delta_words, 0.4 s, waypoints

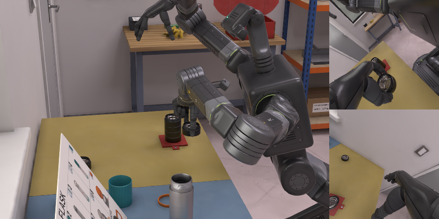R -34 448 1756, 0 100 0, -100 0 -1, 96, tips 15 -12 123, 21 106 124, 4 106 125, -13 107 122, -28 104 102. L 79 669 1479, 0 100 -1, 8 -1 -100, 52, tips 15 -13 124, 24 -80 125, 6 -80 125, -10 -41 56, -22 -41 51. Base. Camera 794, 0 38 93, 100 0 0

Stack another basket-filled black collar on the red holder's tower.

R right 1 up 1 tipaway 0 L left 34 away 98 tipaway 1 ccw 9 close 14t501476496i499512498m500512497r500498499l500499499 B500500500
